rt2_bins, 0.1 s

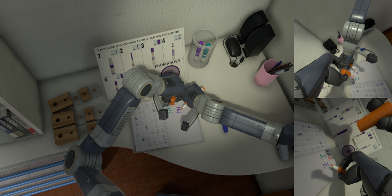R 564 22 88, 19 -19 -96, 73 68 1, 13, tips 14 32 124, 24 60 125, 6 61 125, -10 43 56, -22 42 51. L 507 102 237, 1 -3 -100, -50 86 -3, 10, tips 15 -34 125, 25 -59 126, 6 -59 125, -10 -43 56, -22 -41 51. Base. Camera 127 176 1132, 39 1 -92, 6 -100 1

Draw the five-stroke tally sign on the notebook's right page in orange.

0 132 128 124 109 109 138 255 128 128 128 128 128 128 128 128 128 128 128 128 128 128 128 128 128 128 128 128 128 255 128 128 128 128 128 128 128 128 128 128 128 128 128 128 128 128 128 128
